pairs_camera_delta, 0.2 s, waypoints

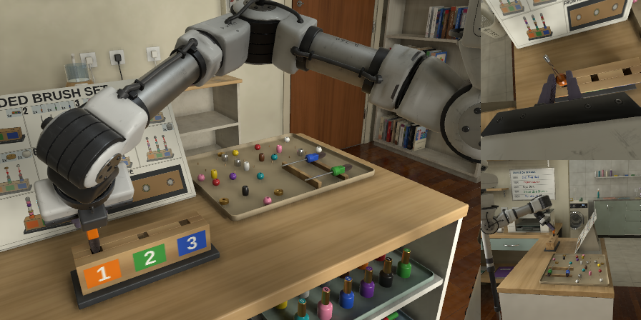R -231 85 573, -31 44 84, 87 -22 44, 21. Base. Camera 426, -3 -92 -39

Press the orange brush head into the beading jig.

position x=+1 y=+28 z=+13 rotation rx=+0.0 ry=-0.1 rz=+0.0 grip=-12 | base forward=+0 left=+0 turn_left=+0.0
